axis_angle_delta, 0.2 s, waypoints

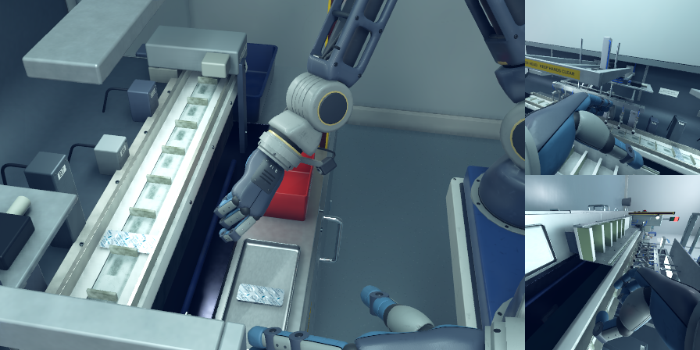R 652 38 222, 66 0 -75, 0 100 0, 30, tips 13 10 91, 13 69 91, 5 36 62, -8 34 55. L 498 349 460, 64 -61 -46, -74 -66 -16, 81, tips 13 10 103, 18 -89 104, 3 -89 105, -11 -90 102. Camera 495 590 802, 14 -74 -65, -98 -18 0

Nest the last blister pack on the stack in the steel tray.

right position: 3.3 1.4 2.2; rotation: -0.01 1.00 -0.07 7.3; thumb: 0.0 0.0 0.0; index: 0.0 0.0 0.0; middle: 0.0 0.0 0.0; ring: 0.0 0.0 0.0
left position: 0.0 0.0 0.0; rotation: -0.07 -0.84 0.53 0.1
